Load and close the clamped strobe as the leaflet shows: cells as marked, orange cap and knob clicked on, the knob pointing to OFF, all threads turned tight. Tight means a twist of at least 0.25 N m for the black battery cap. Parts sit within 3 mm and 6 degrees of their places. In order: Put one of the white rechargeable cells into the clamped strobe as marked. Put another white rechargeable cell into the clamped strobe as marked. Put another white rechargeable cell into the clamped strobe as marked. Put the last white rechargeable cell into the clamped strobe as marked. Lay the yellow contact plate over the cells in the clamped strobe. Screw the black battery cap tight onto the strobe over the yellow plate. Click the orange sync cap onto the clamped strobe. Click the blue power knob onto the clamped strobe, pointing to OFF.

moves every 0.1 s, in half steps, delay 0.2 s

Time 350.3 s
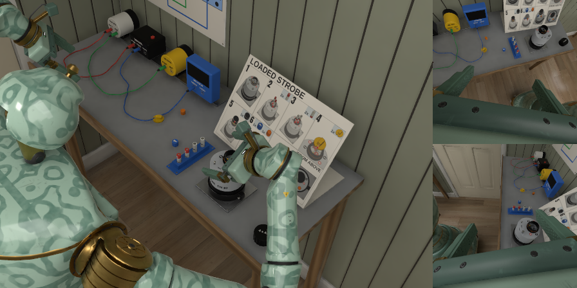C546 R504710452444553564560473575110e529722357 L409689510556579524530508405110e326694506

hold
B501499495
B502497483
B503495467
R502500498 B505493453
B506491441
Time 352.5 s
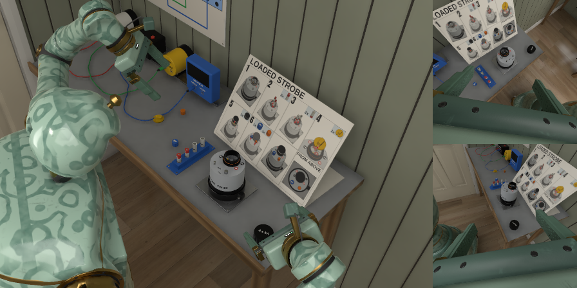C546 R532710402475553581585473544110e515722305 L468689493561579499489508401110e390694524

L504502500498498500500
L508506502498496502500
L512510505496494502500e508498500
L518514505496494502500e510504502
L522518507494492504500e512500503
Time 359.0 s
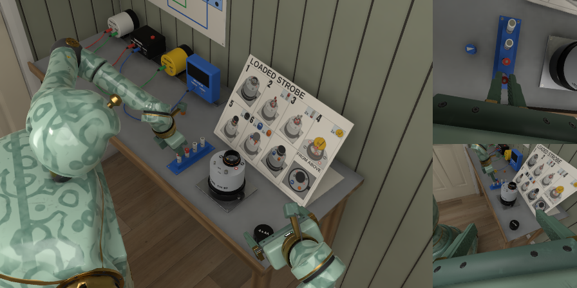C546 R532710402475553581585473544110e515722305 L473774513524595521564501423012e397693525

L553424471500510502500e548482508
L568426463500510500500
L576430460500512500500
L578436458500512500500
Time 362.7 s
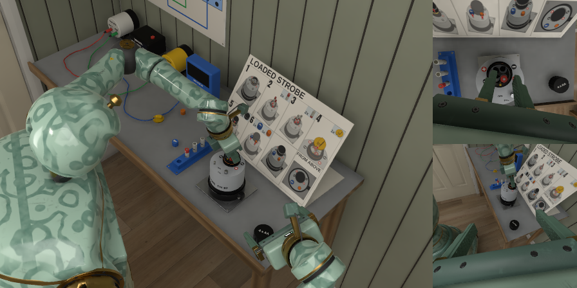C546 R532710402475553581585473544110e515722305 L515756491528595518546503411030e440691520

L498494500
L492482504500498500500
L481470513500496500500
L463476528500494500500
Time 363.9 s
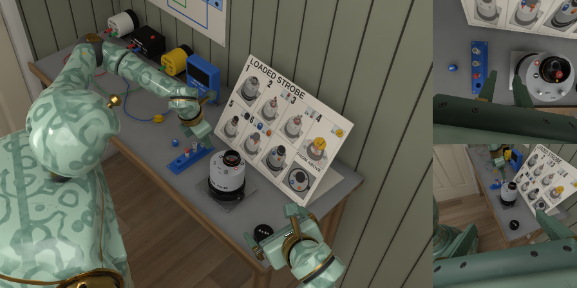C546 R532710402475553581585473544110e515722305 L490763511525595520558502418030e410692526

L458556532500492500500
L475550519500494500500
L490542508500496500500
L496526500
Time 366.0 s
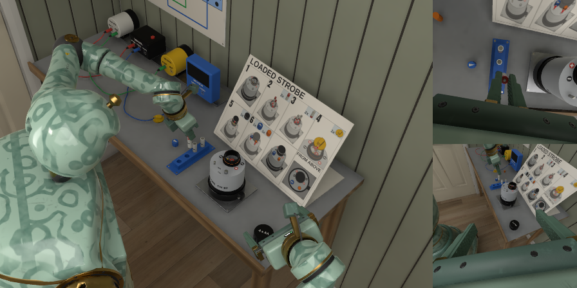C546 R532710402475553581585473544110e515722305 L484758516525595521561501420012e404691526

L574442453502510500500
L574450451500510500500
L574458451500510500500
L570468455500510498500
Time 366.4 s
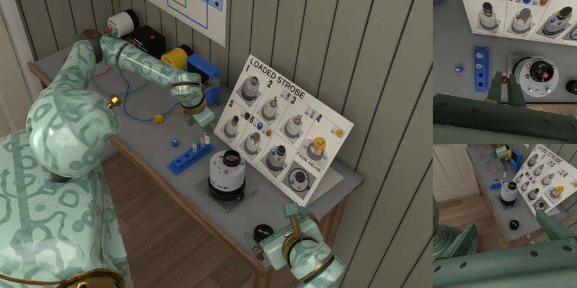C546 R532710402475553581585473544110e515722305 L500746506526595519555502416012e421687526

L562482459500508498500
L545500470500506498500
L527516481500504500500
L510518492
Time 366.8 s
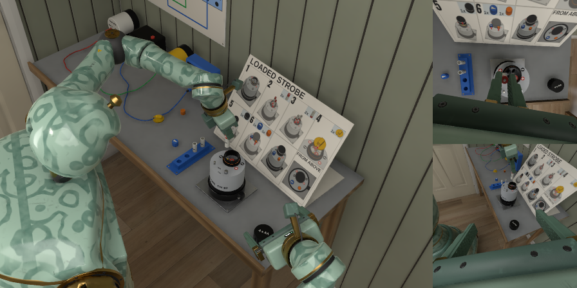C546 R532710402475553581585473544110e515722305 L513742498527594518550502413012e435685522

L502508498
hold
hold
L498504500
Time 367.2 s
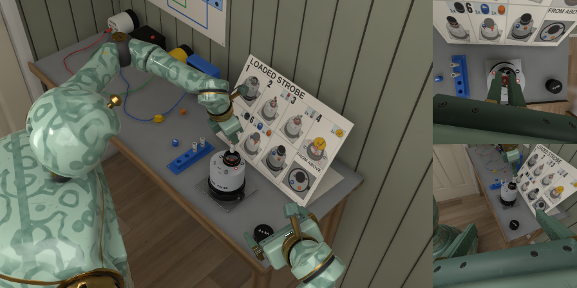C546 R532710402475553581585473544110e515722305 L515745497528594518549502413012e437686522

L498510502502500500500
L500518500
L500524498
L498524500
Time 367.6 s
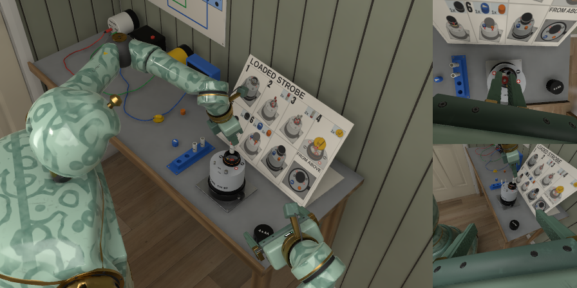C546 R532710402475553581585473544110e515722305 L515747497527594519549503413012e437687521

L498522500
L498522500
L500522500
L500520500
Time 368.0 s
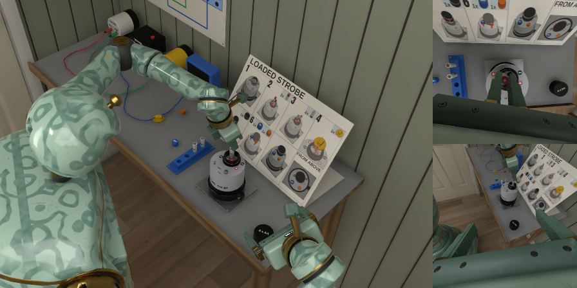C546 R532710402475553581585473544110e515722305 L515752497527594519549503413012e437690521

L498518500
L498512500
hold
hold
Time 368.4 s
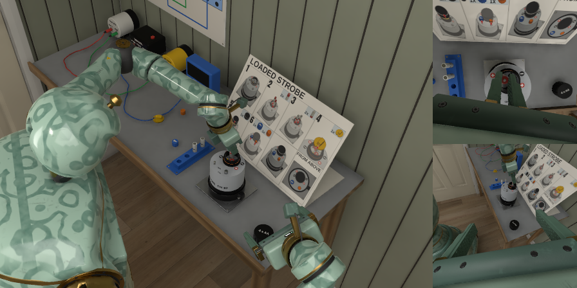C546 R532710402475553581585473544110e515722305 L515756497527594519549503413012e437692521

hold
L500498500500500502518
hold
L500498500500500500500
hold
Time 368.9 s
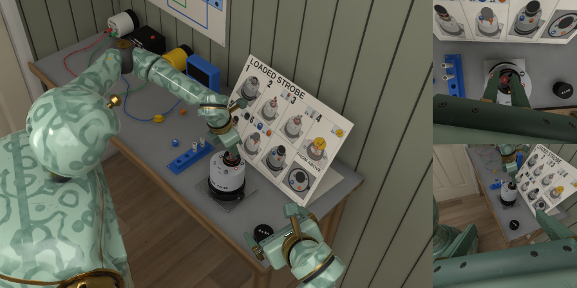C546 R532710402475553581585473544110e515722305 L515756497527595519549504413030e438691521

L498496500
L498494500
L496486504
L487472511500496500500
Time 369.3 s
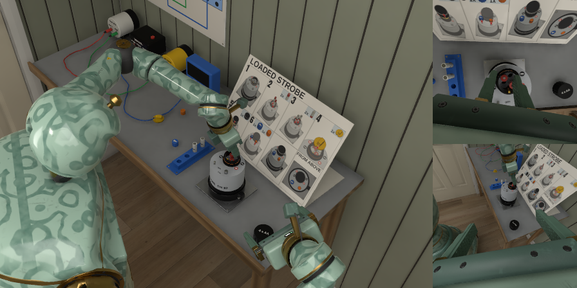C546 R532710402475553581585473544110e515722305 L515756497527594519549503413030e438691521

L473474525500494500500
L456492540500494500500
L443514553500492498500
L437532559498490498500
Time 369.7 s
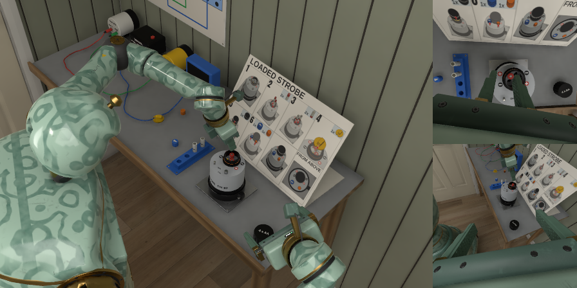C546 R532710402474553581585473544110e515722305 L509752502526594520552503414030e431689523

L435546561498490500500e427508511
L437552559500490500500
L441556555500490500500
L445560551500490500500
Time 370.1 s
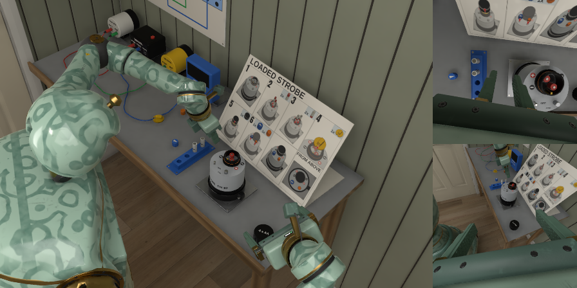C546 R532710402475553581585473544110e515722305 L496761515526594520558502418030e416692526

L456560544500490498500
L464556532500492498500
L477548519500494500500
L490542508
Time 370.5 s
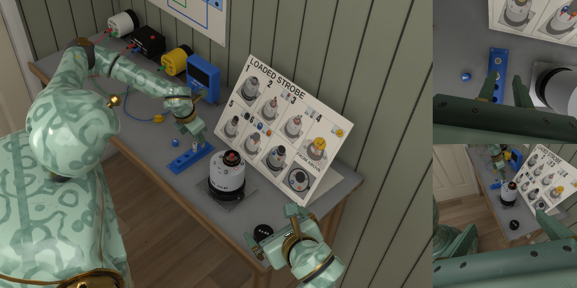C546 R532710402475553581585473544110e515722305 L486773524525594522563501422030e407694526

L498528500
L500512500
hold
hold
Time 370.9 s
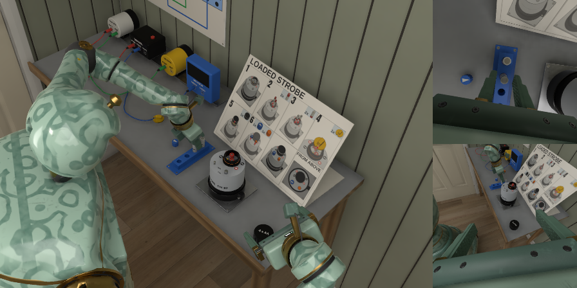C546 R532710402475553581585473544110e515722305 L485780525524594522564502423030e408696526

hold
L500500498500500500476
hold
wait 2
L498490500
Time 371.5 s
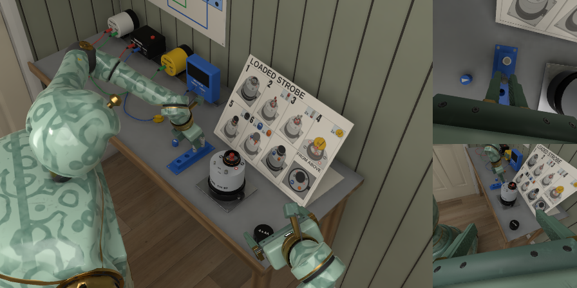C546 R532710402475553581585473544110e515722305 L485780525524594522564502423013e408696526

L498476500
L500458500
L500442500
L506430492500504500500
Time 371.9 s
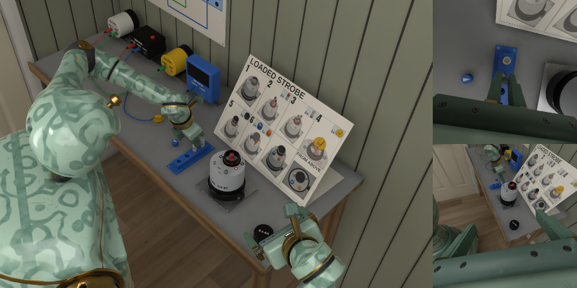C546 R532710402475553581585473544110e515722305 L485777525524594522564502423013e406695526

L517420481500508500500
L530420463500510500500
L543426448500510500500e542480502
L551434440500510500500e558478501
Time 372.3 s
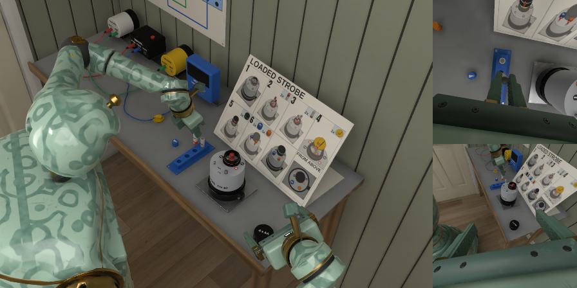C546 R532710402475553581585473544110e515722305 L488761522525594521561501421013e406691526

L555440435500510502500
L555448433500510502500
L557456433500510500500
L555468437500510498500
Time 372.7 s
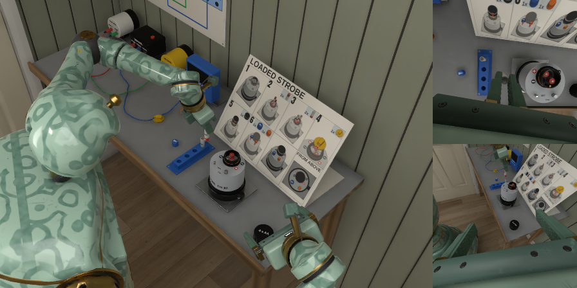C546 R532710402475553581585473544110e515722305 L499748509526595520555502417013e420687526

L549482442500510500500
L536496456
L521512473498504500500
L511518486
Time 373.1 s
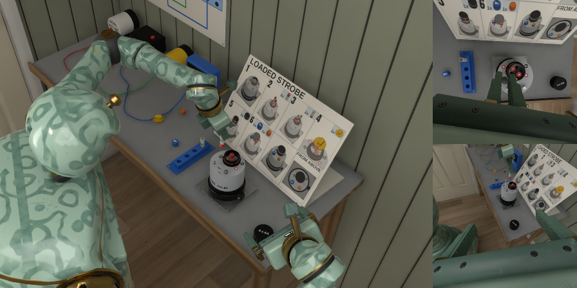C546 R532710402475553581585473544110e515722305 L510742496527595518549502413013e434686523

L502510496500502498500
hold
L498498500
hold
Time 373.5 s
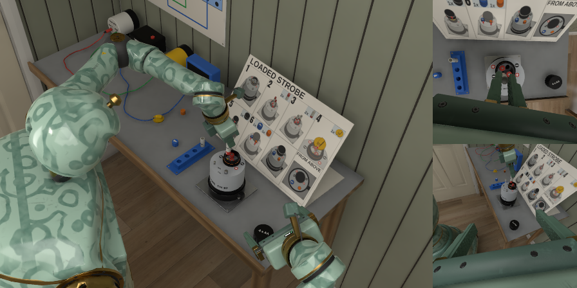C546 R532710402475553581585473544110e515722305 L512745494528594517548502412013e435687522

L500502500
L498506500498500498500
L498514500
L498520500
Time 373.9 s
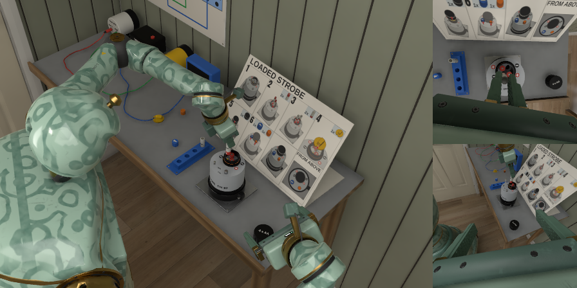C546 R532710402475553581585473544110e515722305 L512745494529594517548501412013e435688522

L498524500
L500522498
L500522498
L500522500
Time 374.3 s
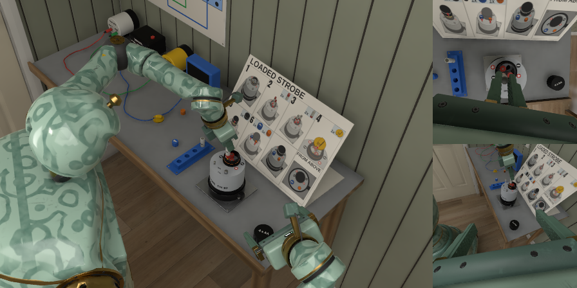C546 R532710402475553581585473544110e515722305 L512750494529594516548501412013e435690522

L498522500
L498522500
L498516500
L500506500
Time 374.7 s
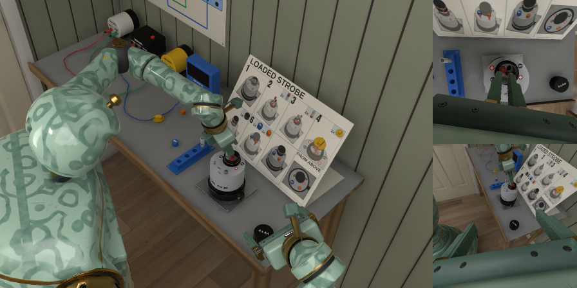C546 R532710402475553581585473544110e515722305 L512755494529594516548501412012e435692522

hold
hold
L498500500500500500518
hold
L500498500
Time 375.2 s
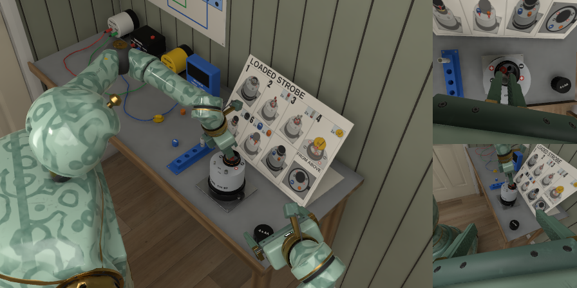C546 R532710402475553581585473544110e515722305 L512756494529594517548501412012e435693522

hold
hold
L498496500
L498490502
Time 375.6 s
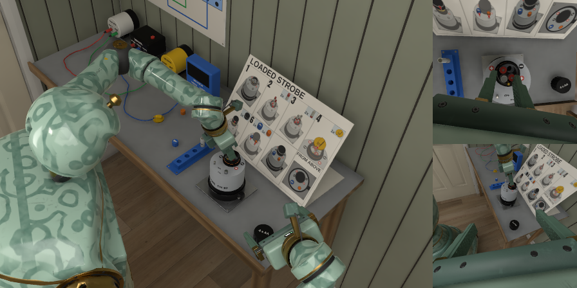C546 R532710402475553581585473544110e515722305 L512756494529594516548501412030e435693522

L494478510500498500500
L487470521500496500500
L474482543500492500500
L463502562500492500500
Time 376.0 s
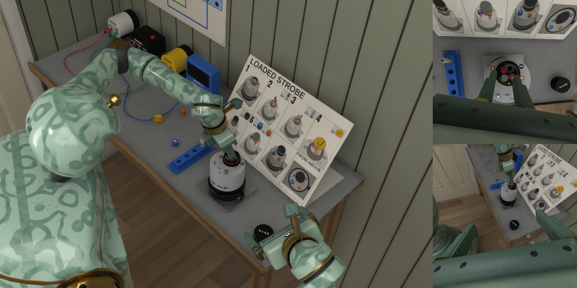C546 R532710402475553581585473544110e515722305 L511753495529594517549501413030e433691523

L458524574500490500500e439500513
L456538580500490500500
L456548578502490500500
L456554574502490500500
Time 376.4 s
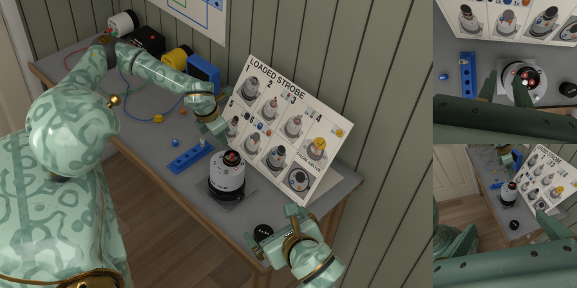C546 R532710402475553581585473544110e515722305 L504755509528594518554500416030e421691526

L461558570500488500500
L465560564500490500500
L472560551500490500500
L478554535502492500500
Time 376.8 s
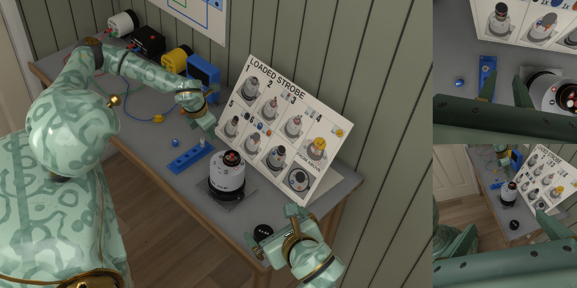C546 R532710402475553581585473544110e515722305 L495767525526594521560501420030e412694526

L489546518
L496536506
L498520500
hold
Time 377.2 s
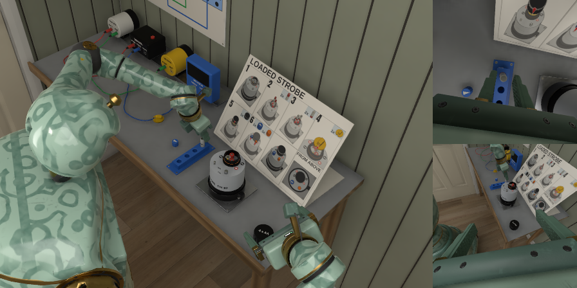C546 R532710402475553581585473544110e515722305 L491778531525594523564502423030e412698526

hold
L500498500500498500476
hold
hold
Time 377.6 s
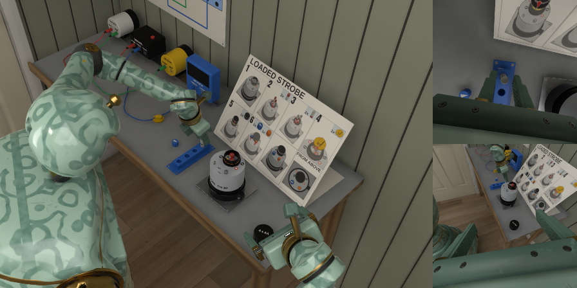C546 R532710402475553581585473544110e515722305 L491780531525594523564502423018e412698526

hold
L498496498
L498482500
L500466500
L500446498500502500500
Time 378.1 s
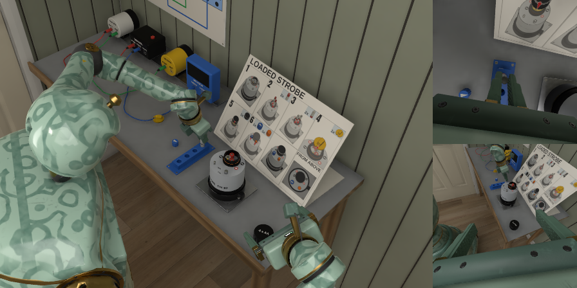C546 R532710402475553581585473544110e515722305 L491778531525594523564502423012e412697526

L504432492500504500500
L517422475500506500500
L532422453500508500500e520474503
L543424438500510500500
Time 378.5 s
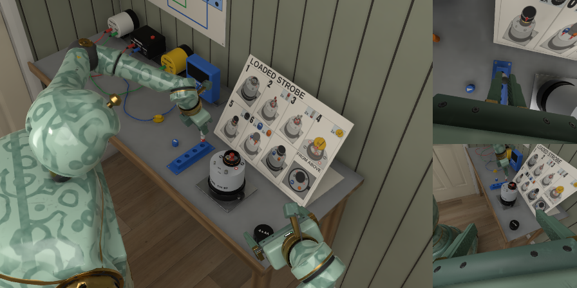C546 R532710402475553581585473544110e515722305 L493765529526594522562502422012e410694526

L547428432498512500500
L549434428498512500500
L552440424500512500500
L554446422500512500500
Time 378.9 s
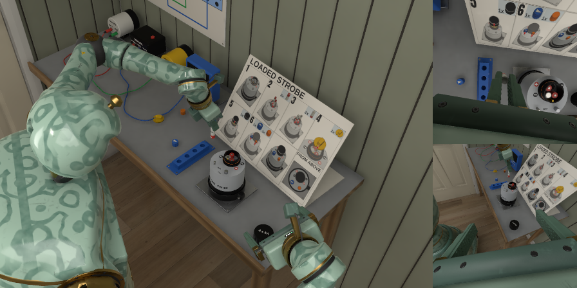C546 R532710402475553581585473544110e516722305 L503750515527594519556501417012e419689526

L554456422498510502500
L549474430498508500500
L541494442500508500500
L526514463500506500500
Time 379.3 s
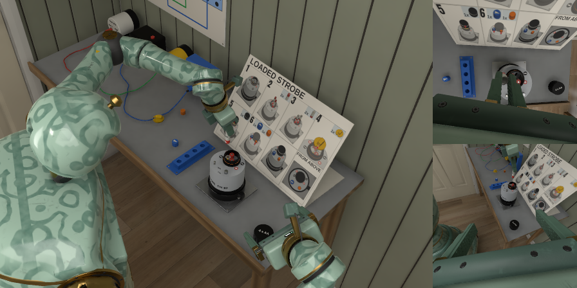C546 R532710402475553581585473544110e516722305 L514741499528594517550501413012e434686522

L513526483500504500500
L502522494
hold
hold
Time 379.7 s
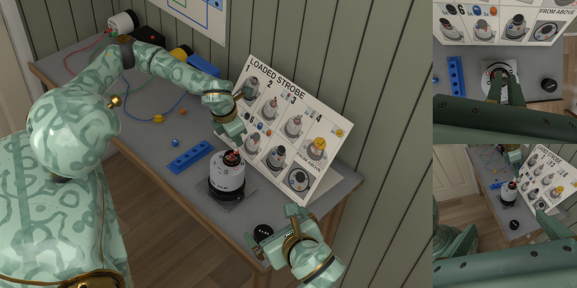C546 R532710402475553581585473544110e516722305 L518745494528595516547501412012e440688520

hold
L500504500
L500510500500500498500
L498518500
L498522500
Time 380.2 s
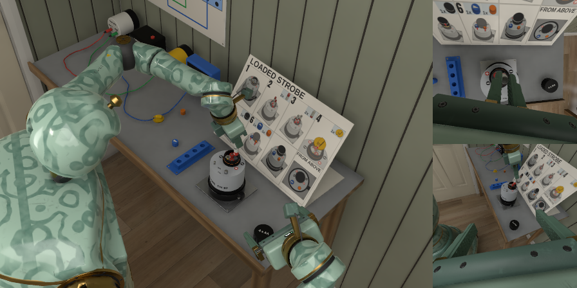C546 R532710402475553581585473544110e516722305 L518746494529594516547501412012e440688521

L500522500
L500522500
L498522500
L498520500
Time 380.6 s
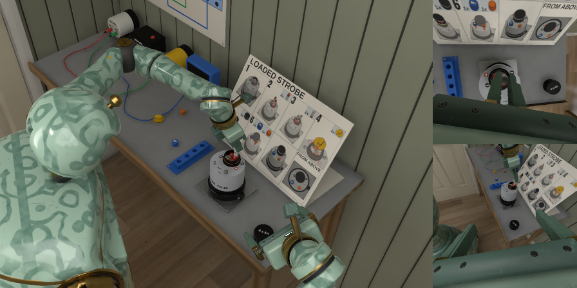C546 R532710402475553581585473544110e516722305 L518750494529594516547501412012e439691520

L498520500
L500520500
L500512500
hold
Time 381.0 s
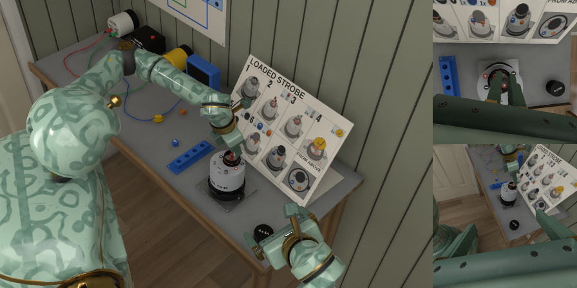C546 R532710402475553581585473544110e516722305 L517755494529594516547501412012e440693520

hold
hold
L500498500500500500529
hold
hold
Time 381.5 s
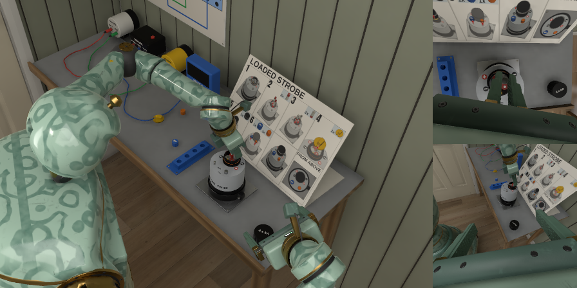C546 R532710402475553581585473544110e516722305 L518756494529594516547501412012e440693520

hold
L498496498
L498494498
L494486506500502500500
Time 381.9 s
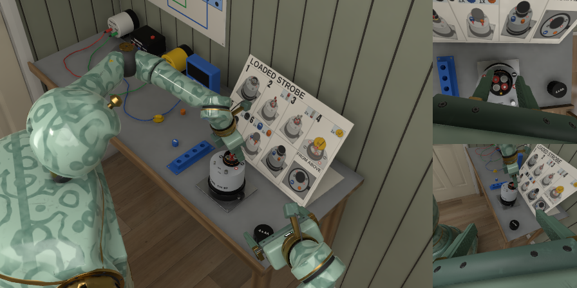C546 R532710402475553581585473544110e516722305 L518756494529594516547501412041e440693520

L483476517500504500500
L468474533500506500500
L454482550500508500500e433484521
L441496563500510500500e419488520
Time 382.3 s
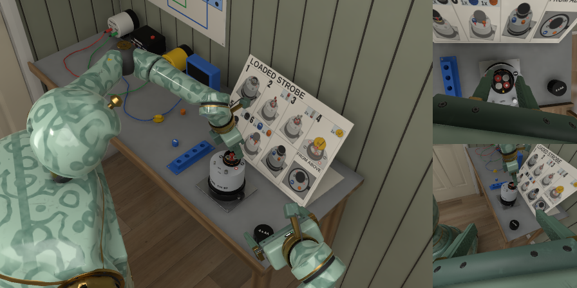C546 R532710402474553581585473544110e516722305 L515753496530594516545501411041e435691522

L432506573500510498500
L430512575500510498500
L430516575500510500500
L430520575500510500500
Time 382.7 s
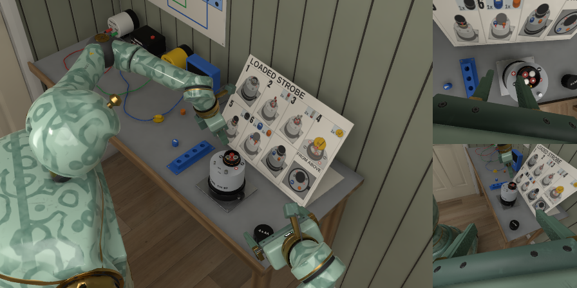C546 R532710402475553581585473544110e515722305 L503752510531594513539500408041e416690526

L430522575500510500500
L430524575500510500500
L432526575500512500500
L432528575500512500500
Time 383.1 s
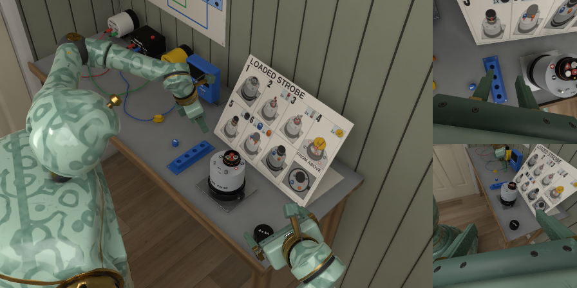C546 R532710402475553581585473544110e515722305 L488757526532594511531500405041e398690526

L432528575502510498500
L432530573502510498500
L432534573500510500500
L433536571500510500500
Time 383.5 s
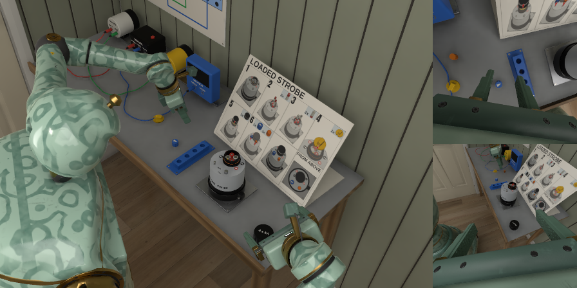C546 R532710402475553581585473544110e515722305 L473763542534594508523500403041e387689523

L435538571500510500500
L439536565500510500500
L449536558500510498500
L460536546500508498500
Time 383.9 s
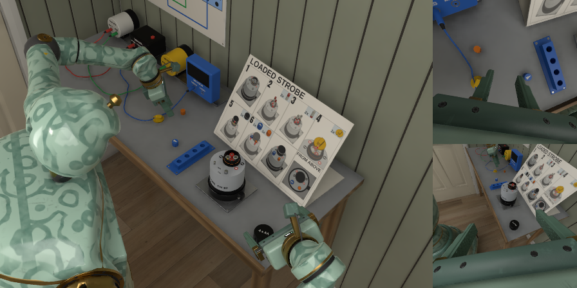C546 R532710402475553581585473544110e515722305 L459771558534594505516500401041e384689522

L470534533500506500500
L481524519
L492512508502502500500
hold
